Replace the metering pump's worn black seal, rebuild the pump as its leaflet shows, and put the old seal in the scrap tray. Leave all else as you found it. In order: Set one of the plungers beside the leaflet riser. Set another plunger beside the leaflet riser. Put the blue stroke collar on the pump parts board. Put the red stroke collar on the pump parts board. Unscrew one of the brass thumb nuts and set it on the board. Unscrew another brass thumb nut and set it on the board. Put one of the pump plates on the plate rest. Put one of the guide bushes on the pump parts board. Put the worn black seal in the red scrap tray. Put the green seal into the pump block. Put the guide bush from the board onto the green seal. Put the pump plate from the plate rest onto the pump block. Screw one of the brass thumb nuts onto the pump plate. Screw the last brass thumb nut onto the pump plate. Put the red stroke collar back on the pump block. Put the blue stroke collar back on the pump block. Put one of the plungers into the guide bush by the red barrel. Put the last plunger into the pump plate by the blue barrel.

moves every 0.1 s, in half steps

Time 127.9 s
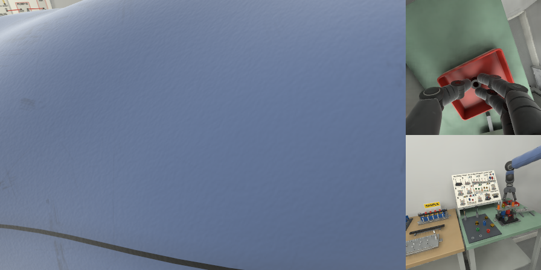C532 R548639350499600495488495401010t500484676i515518678m485515677e515509260

Rt500498500i500502500m500502500
Rt500497500i500503500m500504500
Rt500496500i500503500m500504500
Rm500504500
Rt500496501i500502500
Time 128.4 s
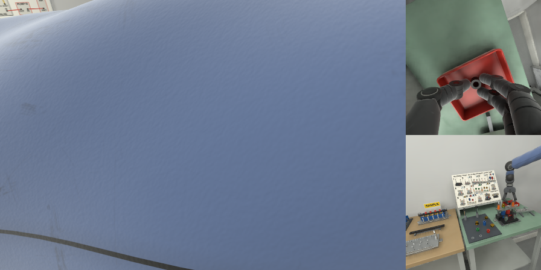C532 R548639350499600495488495401016t500482675i515522678m485520677e515509260

Rt500496501i500500499m500499500
Ri500499500
Rt500496501
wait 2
R498476500t500491502i500502500m500504501
R496452501t500490502m500505501
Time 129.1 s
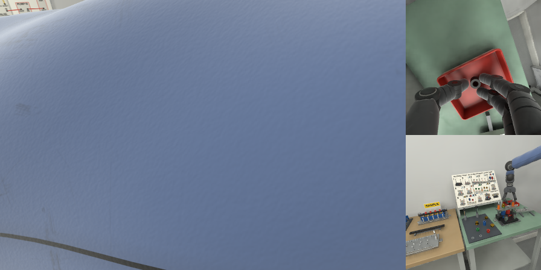C532 R548638350499600495488495401020t500478677i515521678m485518677e515508260

R493422503t500496500
R491402505500502500500t500501500
R484394509500504500500t500503499e490460496
R477392516498506500500m500501501e491456505
